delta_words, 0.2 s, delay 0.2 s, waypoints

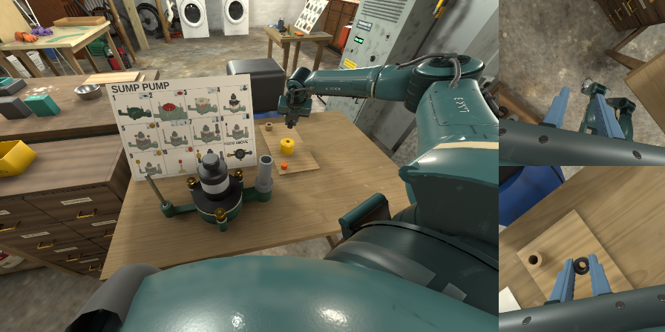R 165 412 626, 9 91 40, 98 0 -21, 21. L -495 221 -15, 0 100 0, 67 0 74, 36. Base. Head -31 47. Camera 486, 0 73 68, 100 0 0

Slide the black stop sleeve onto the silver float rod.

R left 15 up 41 near 13 tipnear 1 close 21 L away 1 B500500500
